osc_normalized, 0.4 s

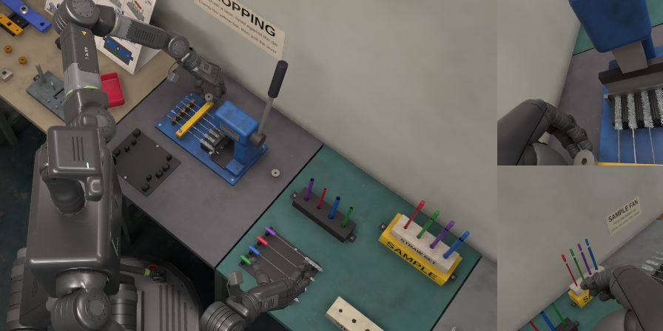R 442 -124 388, 17 82 -55, 98 -17 5, 96, tips 15 -12 123, 21 106 124, 4 106 125, -13 107 122, -28 104 102. L 307 529 92, 0 -9 -100, -97 24 -2, 19, tips 15 -28 124, 23 -61 126, 6 -62 125, -11 -43 56, -22 -42 51. Base. Camera 276 -593 1799, 7 45 -89, 100 -7 5

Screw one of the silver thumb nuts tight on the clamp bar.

[0.005, 0.002, -0.002, 0.000, 0.000, 0.000, -1.00, 0.000, 0.000, 0.000, 0.000, 0.000, 0.000, 0.000, 0.000, 0.000, 0.000, 0.000, 0.000, 0.000, 0.000, 0.000, -0.014, 0.004, -0.015, -0.003, 0.009, 0.007, 0.92, 0.000, 0.000, 0.000, 0.000, 0.000, 0.000, 0.000, 0.000, 0.000, 0.000, 0.000, 0.000, 0.000, 0.000, 0.000, 0.000, 0.000, 0.000]
